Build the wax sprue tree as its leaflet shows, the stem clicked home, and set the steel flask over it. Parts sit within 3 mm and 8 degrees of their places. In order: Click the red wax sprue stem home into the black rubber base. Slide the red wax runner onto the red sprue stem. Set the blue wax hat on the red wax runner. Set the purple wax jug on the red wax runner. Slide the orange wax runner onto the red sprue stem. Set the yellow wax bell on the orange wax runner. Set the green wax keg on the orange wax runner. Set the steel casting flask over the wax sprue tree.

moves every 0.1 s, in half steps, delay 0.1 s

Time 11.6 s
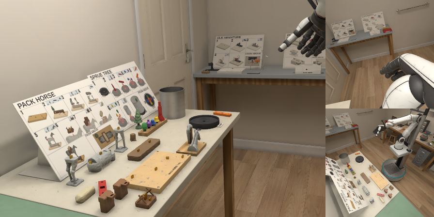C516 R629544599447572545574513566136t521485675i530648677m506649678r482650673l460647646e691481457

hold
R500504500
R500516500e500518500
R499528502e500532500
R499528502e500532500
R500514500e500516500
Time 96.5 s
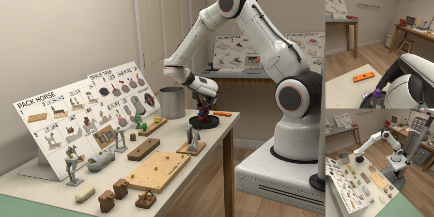C516 R544609636503591542600493506006t522549676i522588678m509564589r486561579l469559572e560496534

Rt502509498i501491498
Rt500501500i500499500
Rt500499500i500501500
Rt500499500i500501500
Rt500498499i500502499
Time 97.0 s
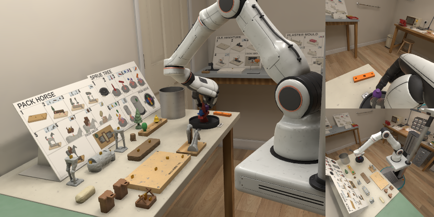C516 R544609636503591542600493506008t522547677i522589678m509564589r486561579l469559572e560495534

Rt500498500i500502500
Rt500491500i500507500m500499506r500498505l501498505
Rt500492500i500505500l500498504
Rt500494500i499502500m499498511r500496506l501498508
Ri499500500m499500506r500498507
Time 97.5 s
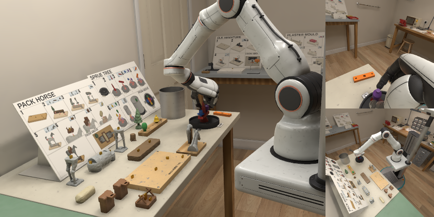C516 R544609636503591542600493506019t522539676i522596678m509563594r486559583l469557576e560495534

R501490498t500496500i499503500m500501506r500499506l501500503
R501476498m500500503r500501505l500500502
R501458498m500500503r500500503l500500502
R503442499m500500503r500500503
R503440499m500500503l501500502
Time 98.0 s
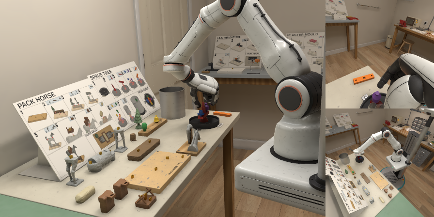C516 R544604636503591542600493507025t521534676i521599678m509562602r486557592l469556582e561494532

R501450498
R501470498l501499501
R501486498l500499501
hold
hold
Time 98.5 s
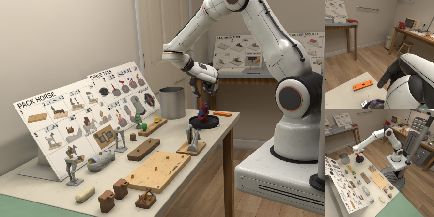C516 R544594635503591542600493507025t521534676i521600678m509562605r486557594l470556584e563490529

hold
Rt500495502i500507502
Rt499480503i499521502
Rt500464501i500538500
Rt500460498i500538497
Rt501471496i501526495
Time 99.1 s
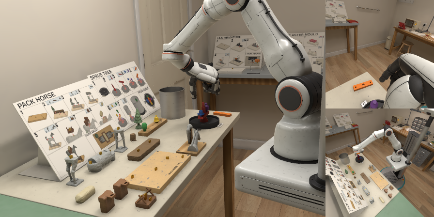C516 R544594635503591542600493506069t521506679i521631680m509562605r486557594l469555584e563490529

Ri501511497
hold
hold
Rt500499500
hold
hold
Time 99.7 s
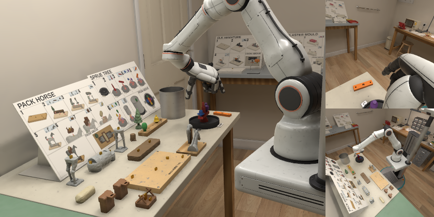C516 R544594635503591542600493506099t522485675i522649676m509562605r486557594l469555584e563490529

R521498512497492501500t500510501i500489502
R541498526496484500500t500512501i500483502
R563498539494476499500t500511501i500484501
R572500544490470497500t499510500i499488500
R572508544489468499500t499513500i499488500
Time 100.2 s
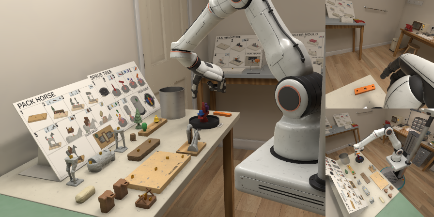C516 R551594641499592539598493518079t522496676i522632678m509562605r486557594l469555584e568488529

R567516541491468500500t500512500i500487500
R559528535492466498500t500512500i500488500
R546538529492466498500t500511500i500488491
R536550522490468497500t501510499i501488484
R530562517490468497500t500509494i502489480
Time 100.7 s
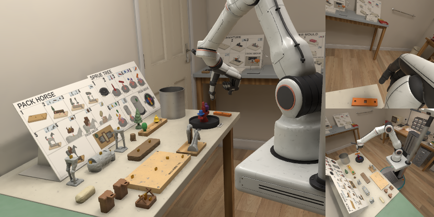C516 R567601651490596527588496548051t521514677i521611676m509562605r486557594l469555584e578487531

R519570511492468498500t500510488i502490488
R511574505494470499500t501508485i501497495
R505562503496476500500t500504490i500497499
R503544499496484500500t501506490i500498500
R501520498498492499500
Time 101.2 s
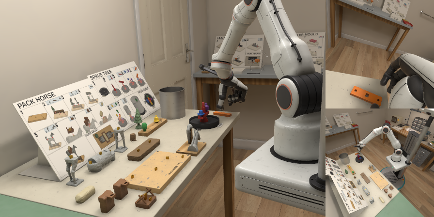C516 R571619654485598515571500571030t522529661i524599657m509562605r486557594l469555584e581492540

hold
R499498497t501502499
Rt501502500
hold
R501498498t500503500
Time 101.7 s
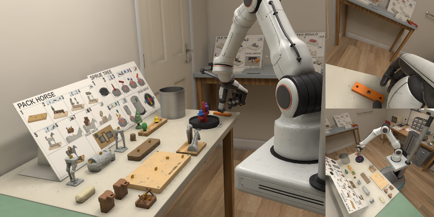C516 R571622654485598514568500573023t524535655i524596657m509562605r486557594l469555584e581493541

R501508498
R500524500
R500532500501500503500
R501528498
R501518498
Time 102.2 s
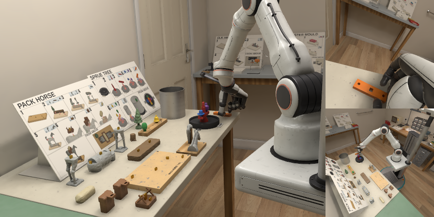C516 R571628654484598514568501573020t524537655i524596657m509562605r486557594l469555584e581495544

hold
hold
Rt501503500i501496500
Rt501504500i501495500
Ri501495500
Rt500503500i500495500
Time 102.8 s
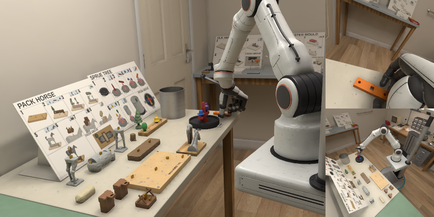C516 R571629654484598514568501573016t524540655i525593657m509562605r486557594l469555584e580496545

Ri500495500
Rt500502500i500495500
Rt500503500i501495500
Rt500503500i501495500
Rt500500499i500498499
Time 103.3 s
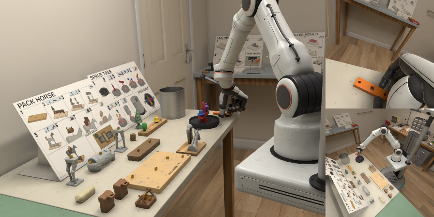C516 R571629654484598514568501573009t525543655i525586657m509562605r486557594l469555584e580496545

Rt500504498i500496497m500500497r500500497l501501498
Rt501507497i501493496m500500495r500500496l501501496
Rt501508497r500500496
R501494498m500500495r500500496l501501496
R501488498t500504499i501496499m500500496r500500496l501501497
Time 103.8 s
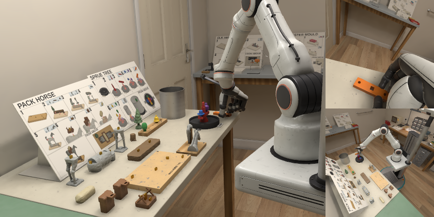C516 R571629654484598514568501573007t525544654i525585656m509562600r486557590l470556581e580496545

R501478498m500500496r500500496l500501497
R501468498m500500496r499501496l500501497
R501460498m500500496r499501496l500501497
R501460498m500500496l500501497
R499470497m500501497r500501497
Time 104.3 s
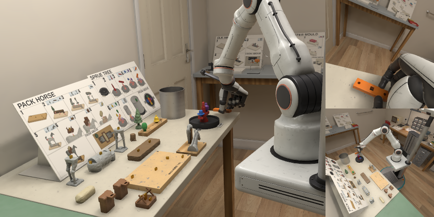C516 R571623654484598514568501573008t525544654i526585657m509562594r486558584l470558576e581493542

R499482497
Rm500501499r500502499l500500499
hold
hold
R488484483500496500500
R474468467500492500500
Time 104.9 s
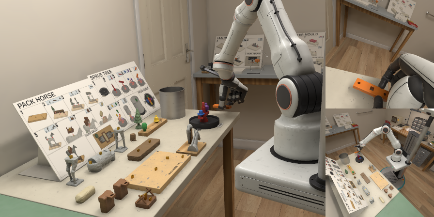C516 R571619654484598514568501573008t524544654i526585657m509563591r486560581l469559573e582492540

R457450451502490501500t501504499r500501499
R447444439502488501500t501505499i501494498m500501499
R439438433502486501500t501506498i501493497
R438438430502486501500t501507498r499501499l501501499
R438446430499486502500t501508497i501492496
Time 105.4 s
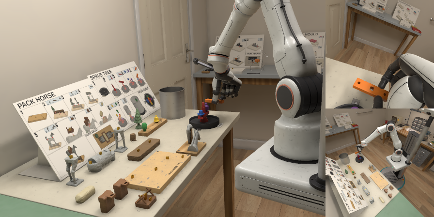C516 R559607641482597515561499580009t525544655i526585657m509564590r486560580l469559573e581483525

R443460435499484502500t501509497i501491496
R458488453499484502500m500500499
R476514471498484504500
R491518487498490504500
hold
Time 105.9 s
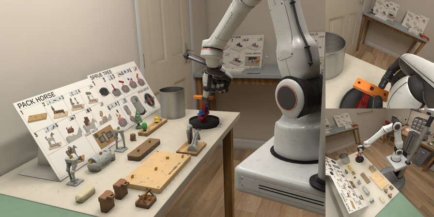C516 R546600627480597513549498587008t525545654i525584657m509564589r485561580l469560572e583478512

Rt501507497i501493496
Rt501504499i501496498r500500499
hold
R500500500497498496500t500503499m500500501
R502502501497496492500r500500501l500499501
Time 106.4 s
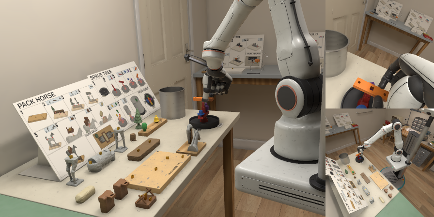C516 R546600626479597513548499588009t525544655i525585657m509564589r486561579l469560572e583478512

R502504501496498494500
R501506498499500497500
R501506498
R501508498
R500508500
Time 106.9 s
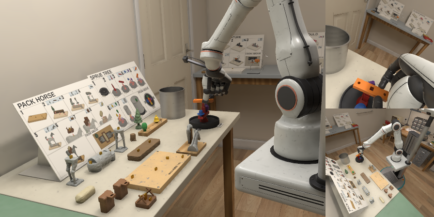C516 R546602626483598511546499589009t525544655i525585657m509564590r486561580l468559573e582479514

R501508498
hold
hold
hold
R502506501501500503500
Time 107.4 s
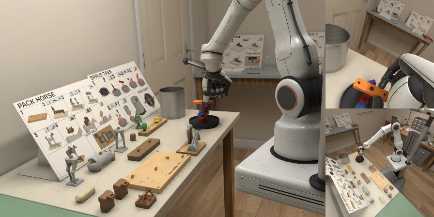C516 R546604626482598511546499589009t525544655i525585657m509564590r486561581l468559573e582479515

R502516501
R503518499500500504500
R501514498502500505500i500497499
R501508498503500504500t500501500i500499500
Rt500499500i500501500
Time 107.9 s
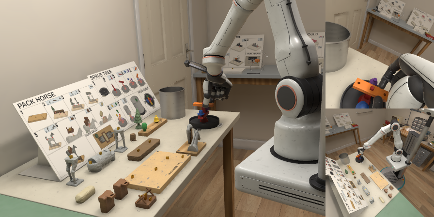C516 R546607627479597511546500589009t525544655i525585657m509564590r486561581l468559573e581480516

Rt500498500i500501500
Rt500498500i500502500
Rt500498500i500502500
Rt500495500i499507500m500499502r500499502l500499502
Rt500494500i499509499m500499508r500497505l501498505
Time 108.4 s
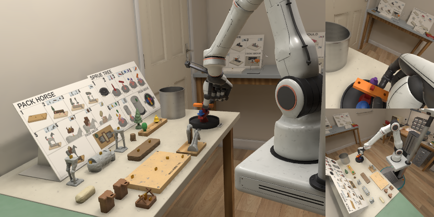C516 R546608627479597512546499589013t524541655i525587657m509564590r486561581l468559573e581480516

Rt500497500m500497511r500496506l501499504
Rm500499510r500498509l502497505
Rm500500507l502497504
Rr500501505l501498504
R501496498m500500503r500500503
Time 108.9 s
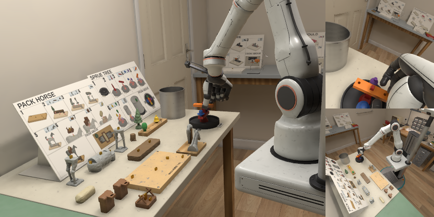C516 R546608627479597512546499589021t524537655i524596656m509562603r486557591l470555580e581480516

R501484498r500500502l500500502
R501470498l500501502
R501452498
R501444498
R501448498
